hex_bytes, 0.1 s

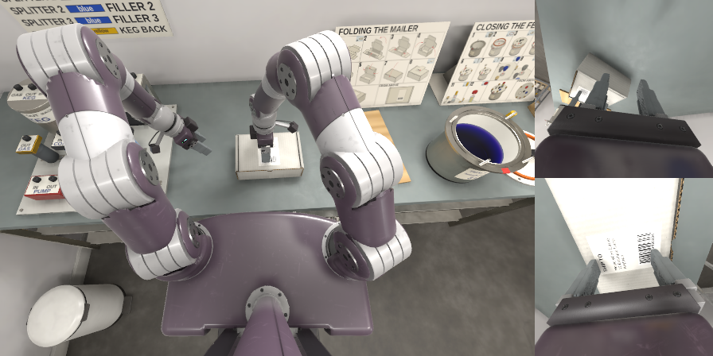R -8 689 425, 0 100 2, 8 2 -100, 90. L -216 659 414, 43 90 8, -47 15 87, 50. Base. Head 0 66. Camera 780, 0 91 40, 100 0 0

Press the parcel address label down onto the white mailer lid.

7FE7FD82D8008008000B6800800800800800800782800800800800800
